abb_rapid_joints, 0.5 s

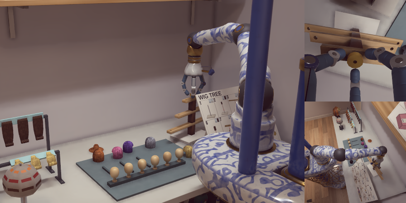R joints 45 61 51 61 -45 75 -81, 615 -227 220, 0 0 -100, 16 99 0, 38, tips 0 -27 147, 23 13 147, -24 13 146. Torso joints 589. Base. Camera -736 963 747, 78 -55 -30, -58 -82 1
MoveAbsJ [45.4,61.4,50.9,61.5,-44.9,74.9,-81.3], vmax, fine, tool0;
g_MoveTo 38.1;
Set_thumb [0.0,-27.1,146.9];
Set_index [23.3,13.4,146.7];
Set_middle [-23.7,13.3,146.4];
Set_torso [589.4];
Set_base [0.0,0.0,0.0];

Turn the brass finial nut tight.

MoveAbsJ [45.4,61.4,50.9,61.5,-44.8,74.8,-81.2], vmax, fine, tool0;
g_MoveTo 9.7;
Set_thumb [0.0,-10.3,141.5];
Set_index [5.0,2.8,138.8];
Set_middle [-5.8,3.2,139.0];
Set_base [0.1,0.0,0.0];
